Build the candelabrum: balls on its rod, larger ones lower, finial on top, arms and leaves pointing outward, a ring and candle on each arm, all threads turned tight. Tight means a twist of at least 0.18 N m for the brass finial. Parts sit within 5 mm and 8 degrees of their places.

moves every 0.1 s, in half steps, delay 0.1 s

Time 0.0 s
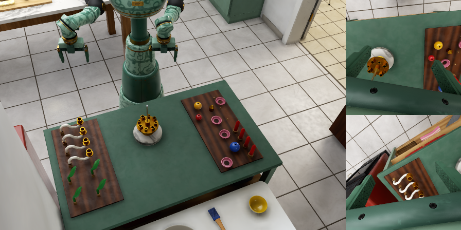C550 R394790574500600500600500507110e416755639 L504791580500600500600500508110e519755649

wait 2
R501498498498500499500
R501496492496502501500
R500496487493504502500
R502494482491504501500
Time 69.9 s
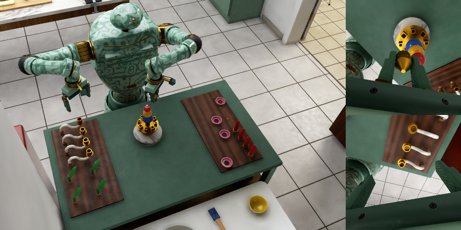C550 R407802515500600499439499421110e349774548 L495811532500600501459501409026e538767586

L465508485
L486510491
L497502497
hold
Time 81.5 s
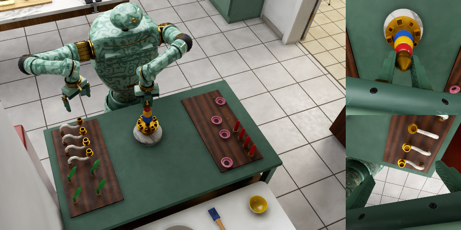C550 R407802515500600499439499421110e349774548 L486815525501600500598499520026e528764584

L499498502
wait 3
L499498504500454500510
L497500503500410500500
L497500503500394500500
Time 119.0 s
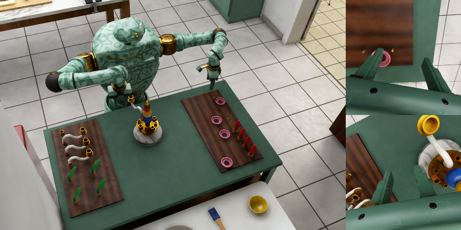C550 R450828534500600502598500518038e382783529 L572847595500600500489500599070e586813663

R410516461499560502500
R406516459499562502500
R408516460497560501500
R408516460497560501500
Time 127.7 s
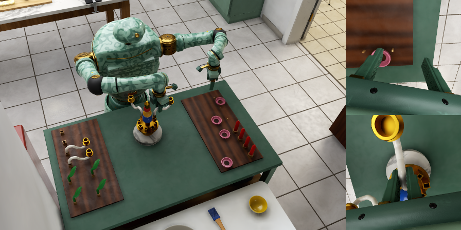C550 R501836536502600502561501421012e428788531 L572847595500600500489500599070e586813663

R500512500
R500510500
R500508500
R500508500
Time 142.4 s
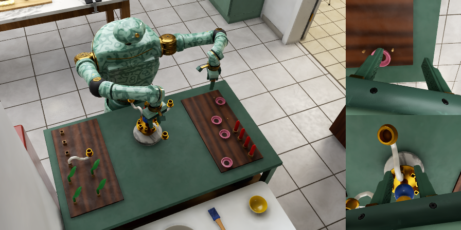C550 R495827505502600499424500435038e429790531 L573847595500600500489500599070e586813663

R403486469500464500500
R400494470502462501500
R400498470501462503500
R400502470501462503500
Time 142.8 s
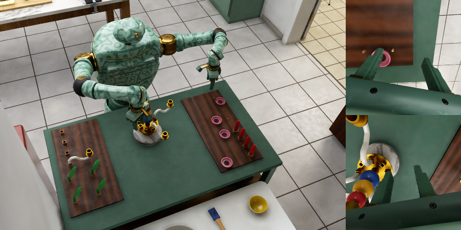C550 R475822498502600499444501417038e410786527 L572847595500600500489500599070e586813663

R398504472501462503500
R400506472501464503500
R400508470501464503500e425508505
R402510471500462500500e427514506
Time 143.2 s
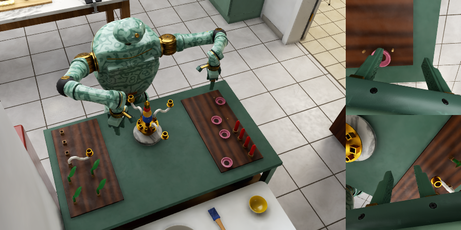C550 R453823491501600500470500405038e392786526 L572847595500600500489500599070e586813663

R402516471500462500500
R402518471501464503500
R404522471501464503500
R408530473499462502500
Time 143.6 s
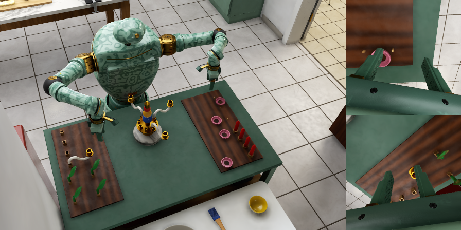C550 R432827484501600500497500400038e377789528 L572847595500600500489500599070e586814663

R408542473499462502500
R416552475499464502500
R431568480499468502500
R448574485500474500500
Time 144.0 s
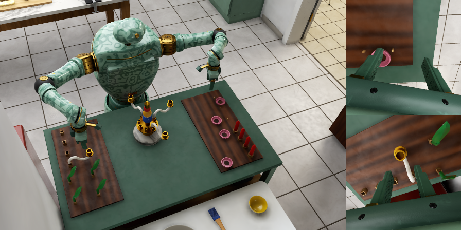C550 R412836478501600500525500403038e365793531 L572847595500600500489500599070e586814663

R469564492500486500500
R488542498500494500500
R498520499
hold
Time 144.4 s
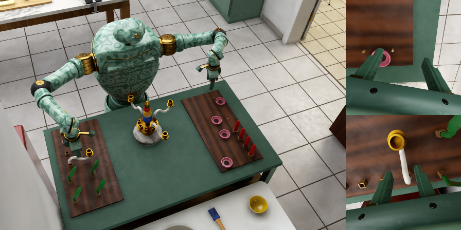C550 R405849476500600500538500407038e360800532 L572847595500600500489500599070e586814663

hold
R499498502
hold
R494502498
R481512494
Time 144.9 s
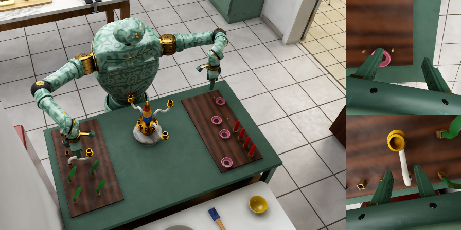C550 R405850476500600500538500407038e360800532 L572847595500600500489500599070e586814663

R473526491499500502500
R475536492
R483538495
R490534497
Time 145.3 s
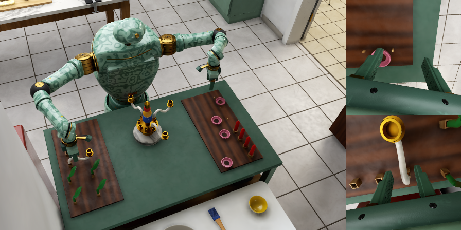C550 R400856474500600500538500407038e358803532 L572847595500600500489500599070e586814663

R496526499
R499514502
hold
hold
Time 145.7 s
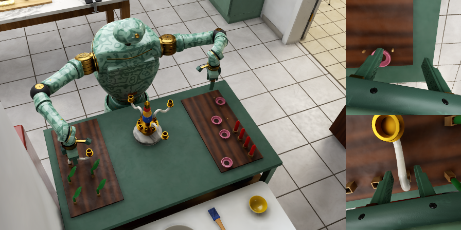C550 R399861474499600500538500407038e357805532 L572847595500600500489500599070e586814663

R500498500500500500472
hold
hold
hold
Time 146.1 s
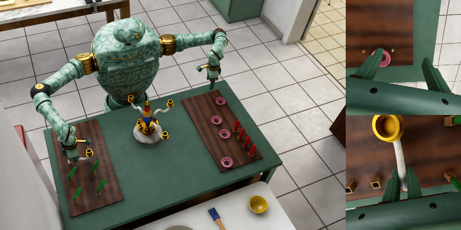C550 R399861474499600500538500407012e358805532 L572847595500600500489500599070e586814663

hold
R499498502500500500497
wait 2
R499492502
R499476502
R500460500500500500490
R499458502
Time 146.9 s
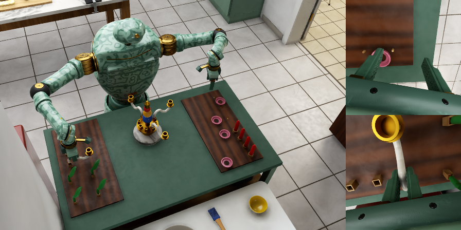C550 R399858474500600500538500407012e357805532 L572847595500600500489500599070e586814663

R500466500
hold
R499496502
hold
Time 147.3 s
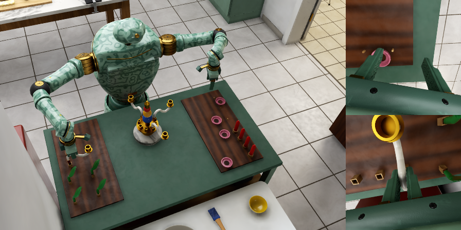C550 R399853473499600500538500407012e358802533 L572847595500600500489500599070e586814663

hold
R501476503500506500500
R505452504500514500500
R520440511498532499500
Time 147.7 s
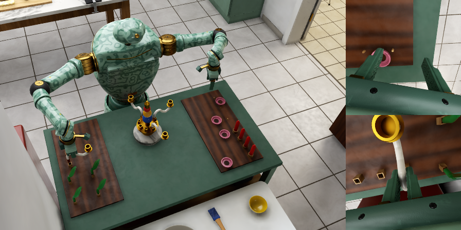C550 R399851474499600500536500407012e358801533 L572847595500600500489500599070e586814663

R534440519498550499500
R543452524500560500500
R550466528501562498500
R552478529501562498500
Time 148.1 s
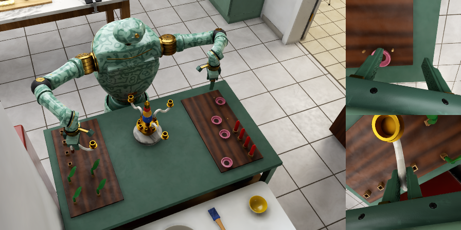C550 R407838478500600500497500400012e361796533 L572847595500600500489500599070e586814663

R554482530501562498500
R555482530500564500500
R554482530498564499500
R553482532499564497500
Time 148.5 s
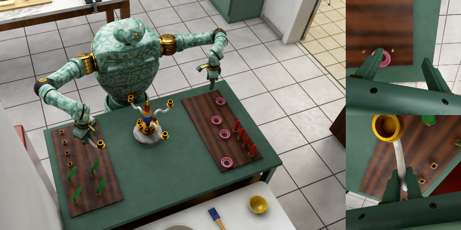C550 R419834484500600500451500413012e365795531 L572847595500600500489500599070e586814663

R555482532499564497500
R555482530500564500500
R555482530500564500500
R553482532498564499500
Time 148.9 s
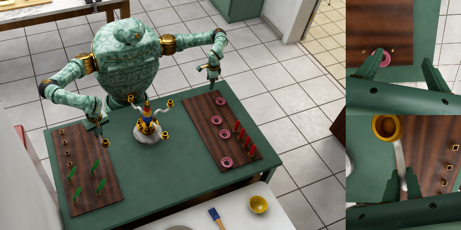C550 R431831491500600499416500446012e371794528 L572847595500600500489500599070e586814663

R553482532498564499500
R555482530498566499500
R555484530501564498500
R554482530501564498500
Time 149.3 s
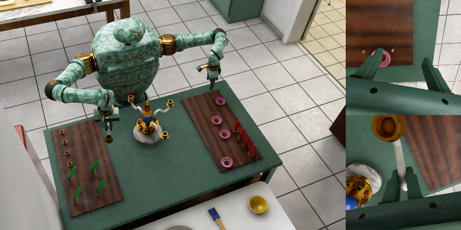C550 R443827497500600498400499492012e379793526 L572847595500600500489500599070e586814663

R553482532498564499500
R555482532498564499500
R555484532498564499500
R553488532500564500500
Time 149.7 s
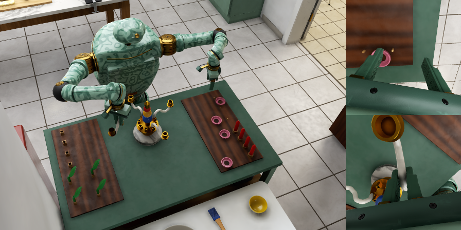C550 R453824503499600498406500534012e389793524 L572847595500600500489500599070e586814663

R553500532500562500500
R555522532498556499500
R552542533498548499500e542528493
R538548527500528500500e525522495
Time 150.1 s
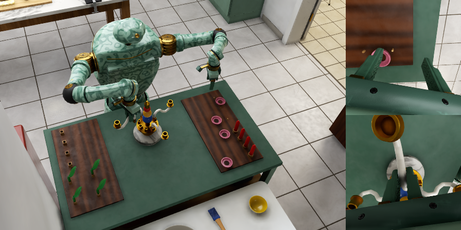C550 R467826511498600498434500575012e400795523 L572847595500600500489500599070e586814663

R520540517500510500500
R506522506
hold
R499498502
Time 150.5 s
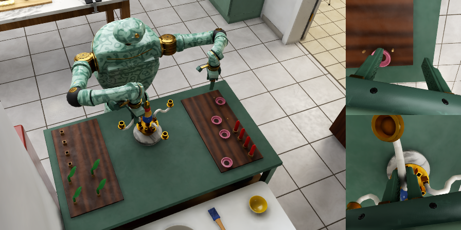C550 R471833513498600499441500581012e404799522 L572847595500600500489500599070e586814663

hold
hold
R499502502501498498500
R499502502
R500504500501498498500
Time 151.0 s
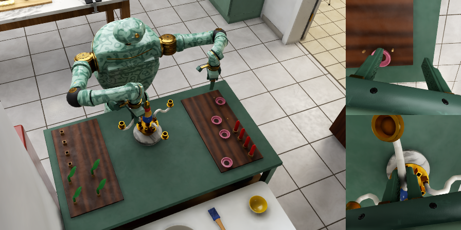C550 R471834514499600499440500580012e404800522 L572847595500600500489500599070e586814663

R502506501
R499508502
R499508502
R500508500
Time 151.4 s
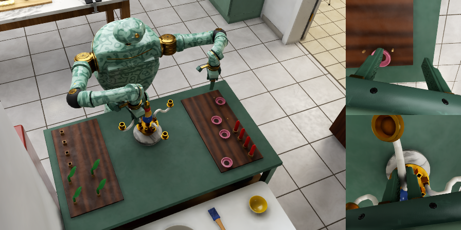C550 R471835514499600499440500580012e403801521 L572847595500600500489500599070e586814663

R500510500
R499510502
R497510503
R497508503
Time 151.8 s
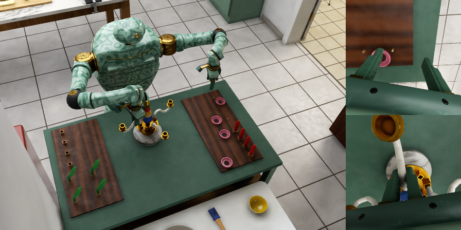C550 R472838513500600499440501580012e403803521 L572847595500600500489500599070e586814663

R497510503
R497510503
R497510501
R497510501
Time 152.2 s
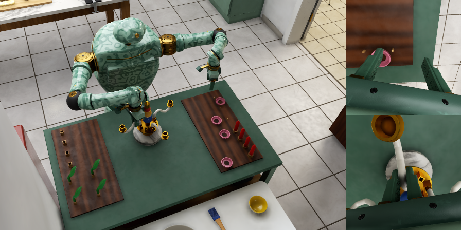C550 R472840514500600499440501580012e403805521 L573847595500600500489500599070e586814663

R497508503
R497504503
hold
hold
R497500503500498500516
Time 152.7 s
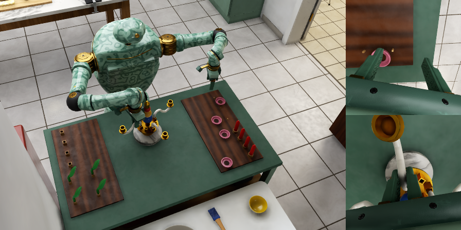C550 R472842513500600499440501580012e403806520 L572847595500600500489500599070e586814663

hold
R497500501501500503500
hold
hold
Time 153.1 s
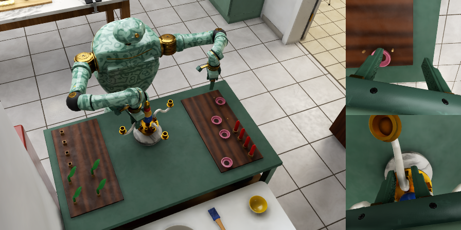C550 R471842514499600499440500580028e402806521 L572847595500600500489500599070e586814663

R499498502
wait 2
R496486499
R490464493
R480442485500488500526
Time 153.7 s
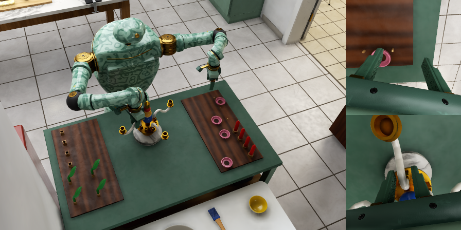C550 R471840513499600499440500580028e403805521 L572847595500600500489500599070e586814663

R472430476500466500500
R466436468500448500500
R466456462500438500500
R467478460500434500500
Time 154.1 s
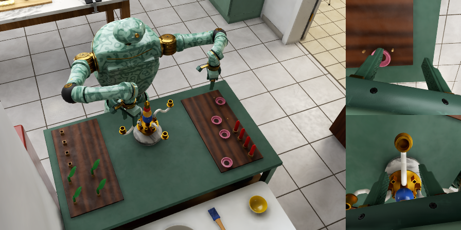C550 R465827507500600499420500559054e399794523 L572847595500600500489500599070e586814663

R465490457500430500500
R464496455500430500500
R464500455502430501500
R462500454500430500500
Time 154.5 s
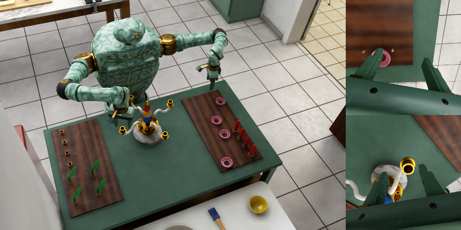C550 R458825498500600499401501511054e394790525 L572847595500600500489500599070e586814663

R464500455500430500500
R464500455500430500500
R464498455500432500500
R464498455500432500500
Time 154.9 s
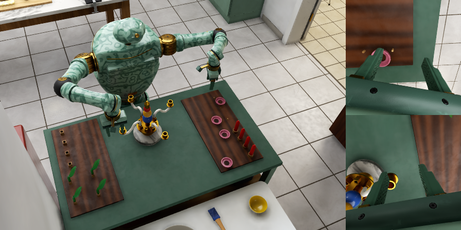C550 R450825488501600500408501460054e391788526 L572847595500600500489500599070e586814663

R464498455497430501500
R464500455497430501500
R464500455500432500500
R464500455500432500500
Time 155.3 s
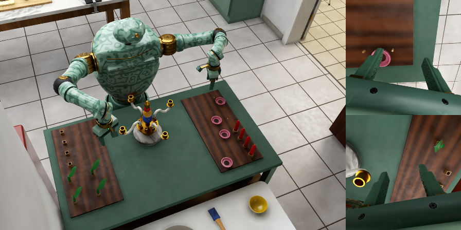C550 R443825479500600500436500423054e390786526 L572847595500600500489500599070e586814663

R466498456499430502500
R466500456499430502500
R466502456500430500500
R467516458500430500500
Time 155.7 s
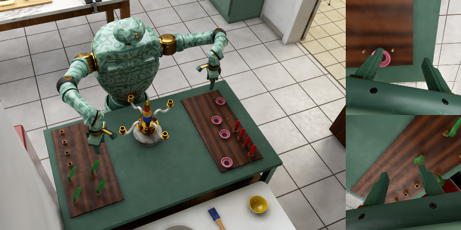C550 R434826468500600501489501401054e394786526 L572847595500600500489500599070e586814663

R470532463497432501500
R478544472497444501500
R488546484500466500500
R496536494500482500500
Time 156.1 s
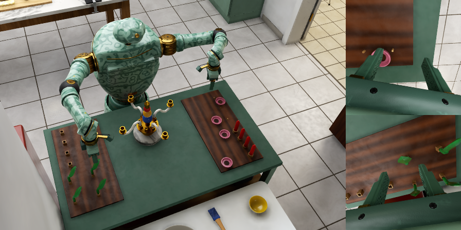C550 R429833460500600500533500406054e397790524 L572847595500600500489500599070e586814663

R498516499
hold
R499498502
hold
R499512502
